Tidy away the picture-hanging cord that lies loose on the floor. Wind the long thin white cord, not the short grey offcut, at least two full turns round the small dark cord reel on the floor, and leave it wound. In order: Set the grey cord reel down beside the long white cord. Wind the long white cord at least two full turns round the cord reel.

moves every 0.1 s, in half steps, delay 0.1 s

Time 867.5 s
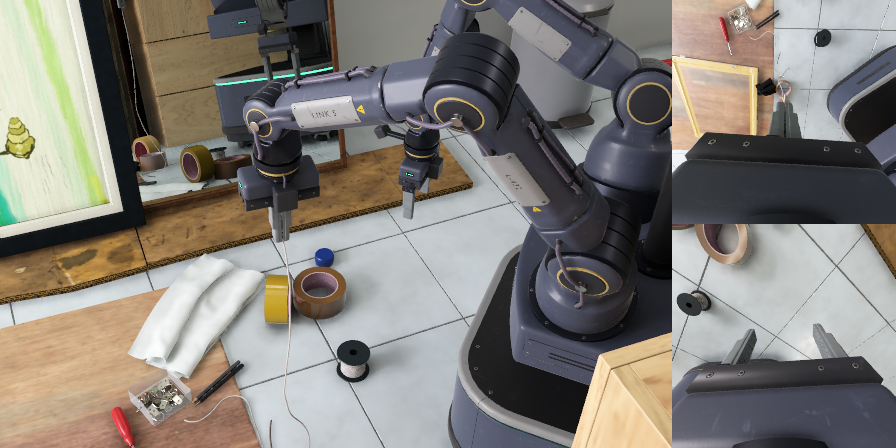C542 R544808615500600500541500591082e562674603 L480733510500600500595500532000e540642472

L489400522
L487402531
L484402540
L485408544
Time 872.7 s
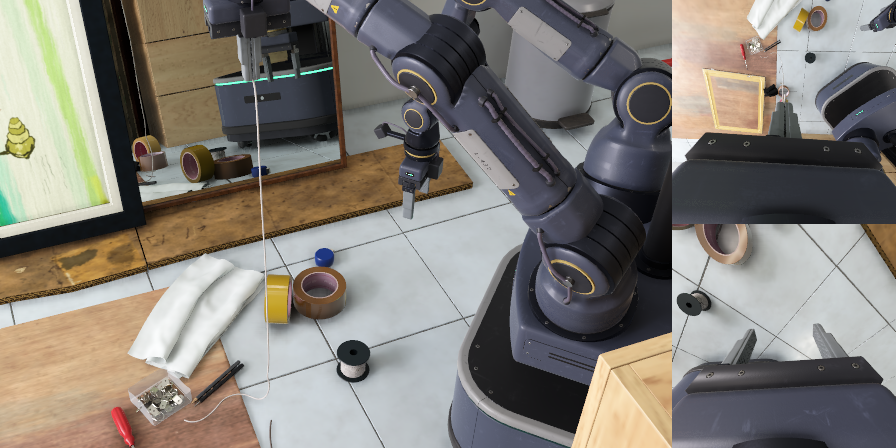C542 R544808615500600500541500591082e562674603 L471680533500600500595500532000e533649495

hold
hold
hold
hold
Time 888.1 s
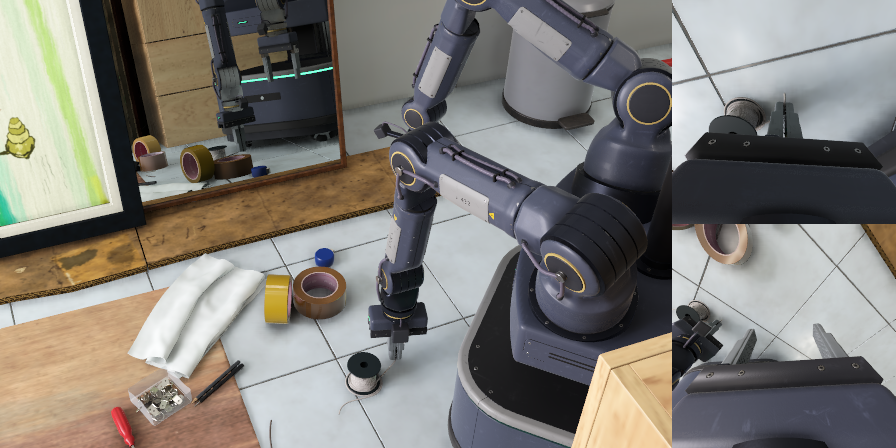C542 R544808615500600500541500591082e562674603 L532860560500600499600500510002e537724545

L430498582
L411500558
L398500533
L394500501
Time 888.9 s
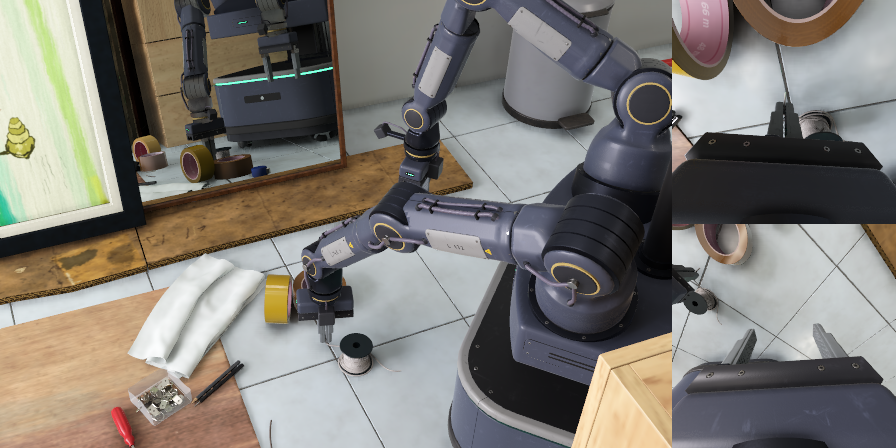C542 R544808615500600500541500591082e562674603 L495862567501600500600499510002e530743530

L478514423
L495508437
L503506453
L503504476
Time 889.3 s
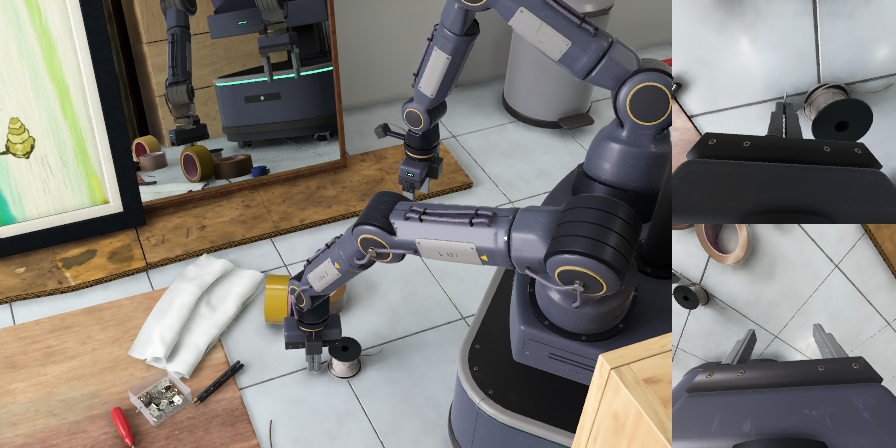C542 R544808615500600500541500591082e562674603 L491865552500600500600500509002e522741522

L503500492
hold
hold
L500498500
hold
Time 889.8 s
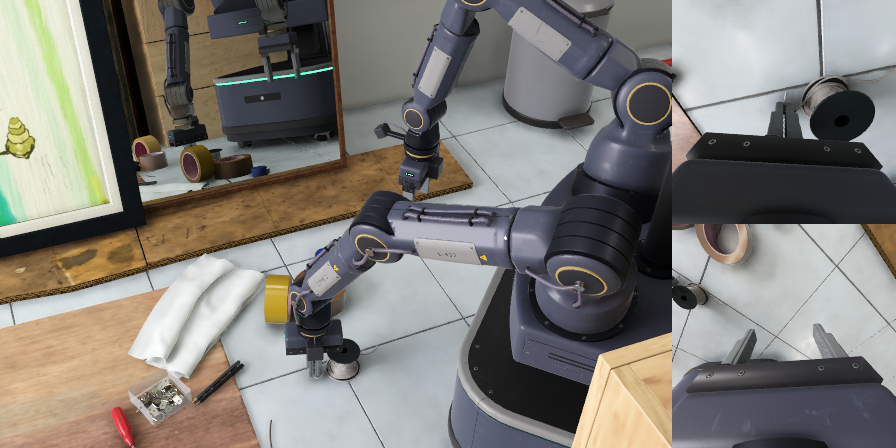C542 R544808615500600500541500591082e562674603 L492865550500600500600500510002e521740521

hold
hold
hold
L500498500501500502514
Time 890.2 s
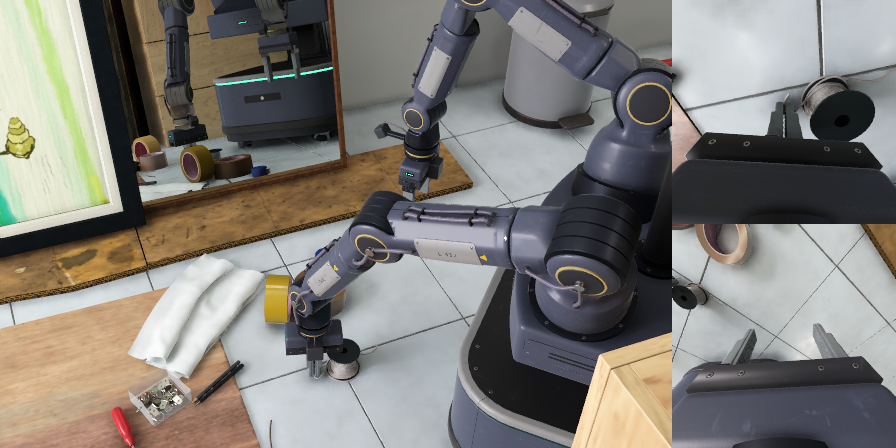C542 R544808615500600500541500591082e562674603 L492865550500600500600500510002e521740521

hold
hold
hold
hold
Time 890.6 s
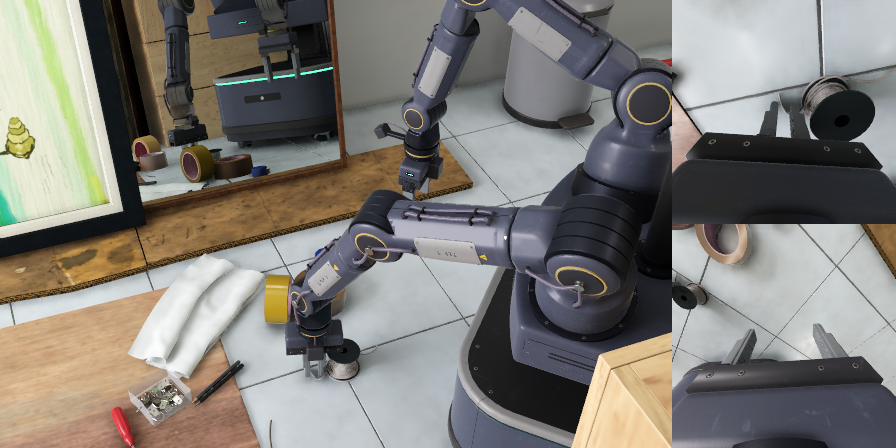C542 R544808615500600500541500591082e562674603 L492865550500600500600500510016e521739521

L500482500
L500460500
L499434494
L501416484500500500540
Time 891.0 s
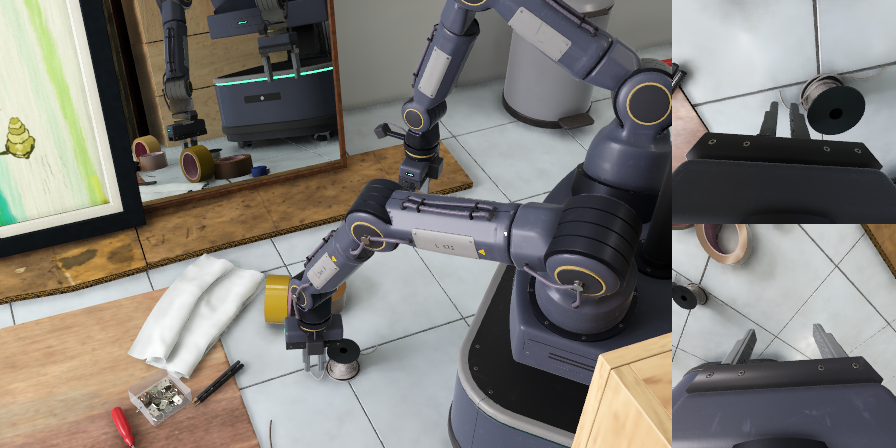C542 R544808615500600500541500591082e562674603 L492861550500600500600500510016e520735522

L500408473499500498540
L499410462499500498540
L498416454500500500540
L498416445500500500527
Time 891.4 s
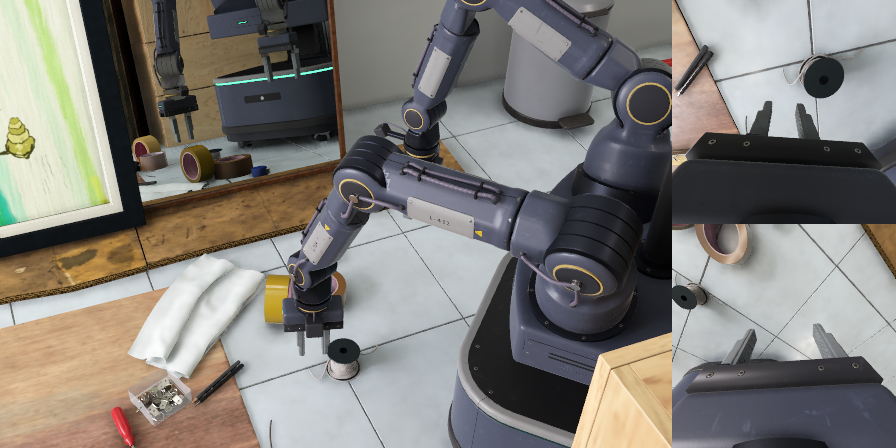C542 R544808615500600500541500591082e562674603 L491842545500600500600500510033e515713520

L500426439
L499430433
L499432428
L499432428
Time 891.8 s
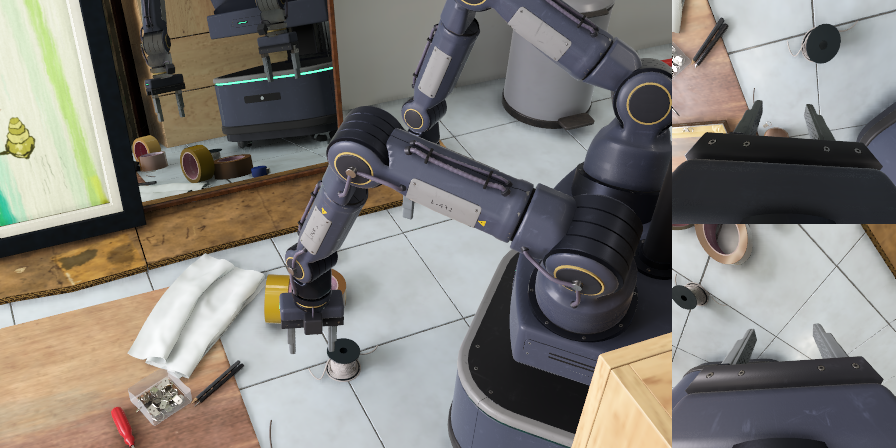C542 R544808615500600500541500591082e562674603 L491825532499600501600500510060e512694511

L499438433
L498446440
L499458455
L499466464
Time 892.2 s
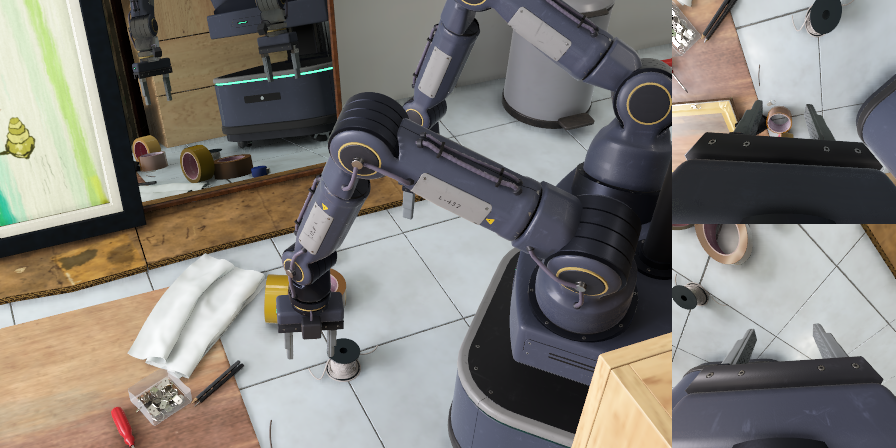C542 R544808615500600500541500591082e562674603 L491811516500600500600500510060e513680499

L501480479
hold
hold
hold
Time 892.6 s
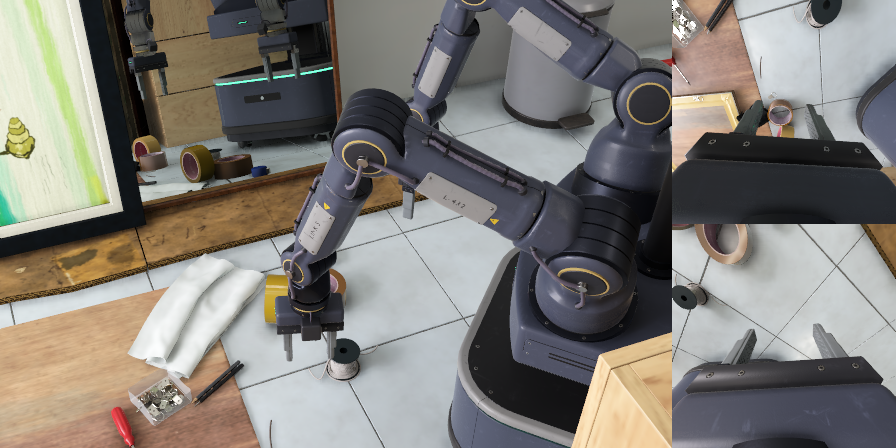C542 R544808615500600500541500591082e562674603 L491807512500600500600500510060e513676494

hold
hold
hold
hold
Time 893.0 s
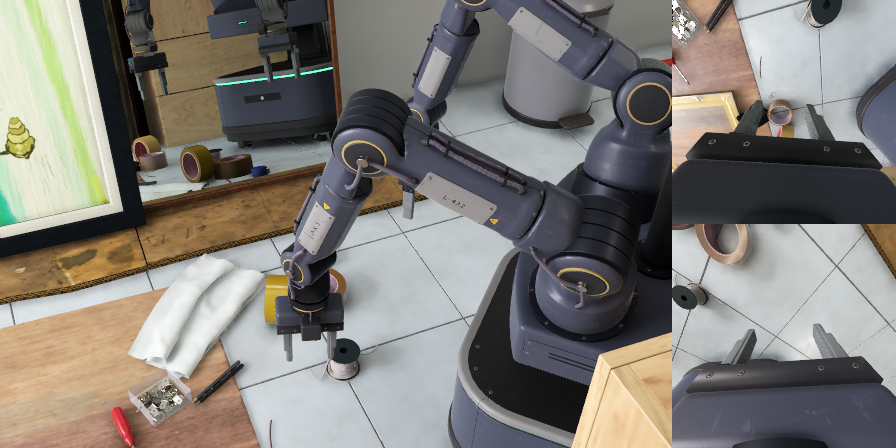C542 R544808615500600500541500591082e562674603 L491808512500600500600500510060e513676494

hold
hold
hold
hold
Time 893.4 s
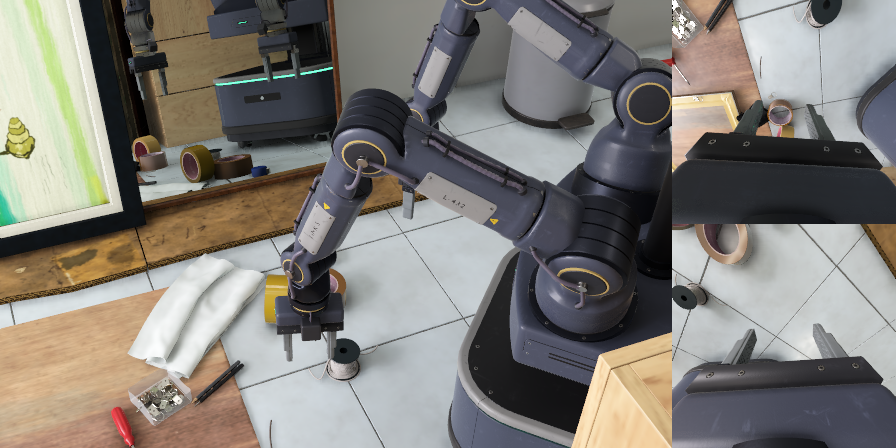C542 R544808615500600500541500591082e562674603 L491808512500600500600500510060e513676494

done
